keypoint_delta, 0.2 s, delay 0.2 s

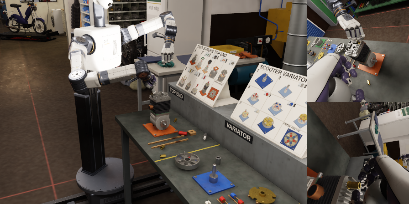R -2 562 1593, 51 85 16, -25 -3 97, 12, tips 17 28 107, 17 66 108, 7 44 74, -9 40 65, -22 39 59. L 70 465 1828, 0 100 0, 23 0 97, 15, tips 17 -26 106, 17 -68 107, 6 -43 74, -10 -40 66, -22 -40 59. Base. Camera 787, 0 36 93, 100 1 0

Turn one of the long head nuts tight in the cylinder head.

R542488503425532502390533492t500499500i500500500m500500500r500500500l500500500 L500500500501500500501500500t500500500i500500500m500500500r500500500l500500500 B500500500
